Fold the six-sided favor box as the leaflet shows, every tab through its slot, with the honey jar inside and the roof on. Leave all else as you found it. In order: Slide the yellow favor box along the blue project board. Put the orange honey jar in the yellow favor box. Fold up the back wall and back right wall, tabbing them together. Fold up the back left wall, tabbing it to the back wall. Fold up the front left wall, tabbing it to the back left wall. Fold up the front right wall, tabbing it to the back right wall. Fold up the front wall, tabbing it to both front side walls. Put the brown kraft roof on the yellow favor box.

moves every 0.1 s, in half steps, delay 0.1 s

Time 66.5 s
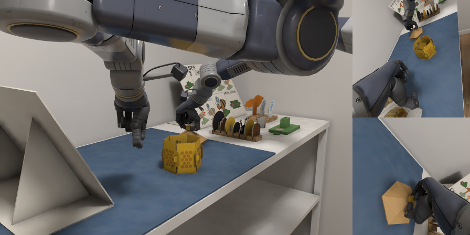C511 R512569535515598515429500571007t517530605i518560606m506543571r490540563l479539557e594485493 L480550430500600500502500400034t515487610i515419611m506456574r490460566l479461560e472483327

R502460491500498500500t501507498i502490497m500500497e502472498
R500432478500496500500m500500497r500500497l500500498
R496418452500494500500t500506497i501489495m500500497r500500497l500500498
R494422422500492500500m500500497l500500498
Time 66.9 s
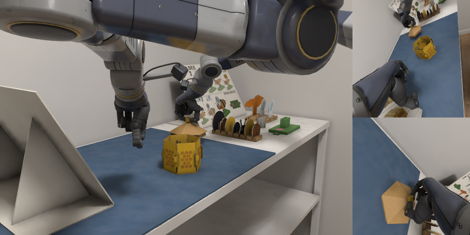C511 R512559532514598515428500569006t518531607i519560608m506543568r491540560l479539554e595479492 L480550430500600500502500400034t515487610i515419611m506456574r490460566l479461560e472483327

R490438400500490500500m500500497r500501497l500501498e503444483
R489460388498490498500e498468488 L502498498
R488474380498490498500m500501498l500501499e490486492
R488478380500490500500r499501499l500501499
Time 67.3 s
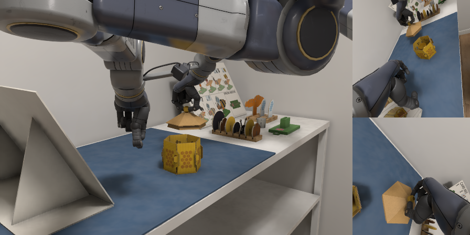C511 R508546506513598516422500563006t518531607i518560608m506544564r491541557l479540552e596467490 L480550429500600500502500400034t515487610i515419611m506456574r490460566l479461560e472483327

R488480380500490500500e478500490
R487480378500490500500
R490490392498492498500i502489494m500501499r500502499l500501499
R493506416500494498500
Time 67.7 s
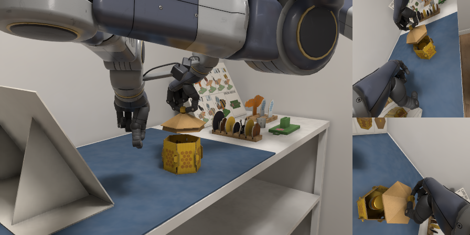C511 R506543484512598518418499558006t518531607i518560608m506544563r490542556l478541551e592466487 L480550429500600500502500400034t515487610i515419611m506456574r490460566l479461560e472483327

R497514445500496500500
R501508477498498500500
R504500497498498500500
hold
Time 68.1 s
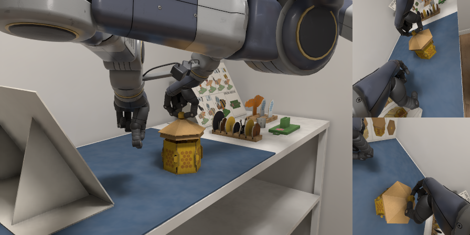C511 R505545474512598517417500556007t518531607i519560608m506545563r490543556l478542551e587467485 L480550429500600500502500400034t515487610i515419611m506456574r490460566l479461560e472483327

hold
hold
hold
R500498500
